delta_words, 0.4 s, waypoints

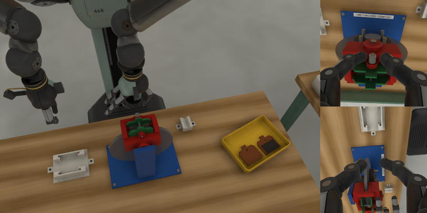R -312 717 469, 1 100 0, -22 0 97, 18, tips 0 -19 145, 23 101 131, 0 17 147, -23 103 129. L -72 773 549, 1 100 -2, 98 0 22, 19, tips 0 19 144, 23 -96 134, 0 -17 146, -23 -99 132. Base. Camera 1078, 1 82 57, 100 -1 0

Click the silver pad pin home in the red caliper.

R right 0 tipaway 0t500499500i500502498m500500500r500500500 L left 13 up 45 away 58 tipaway 0 open 2t500501500i500494496m500499500r500497497 B500500500
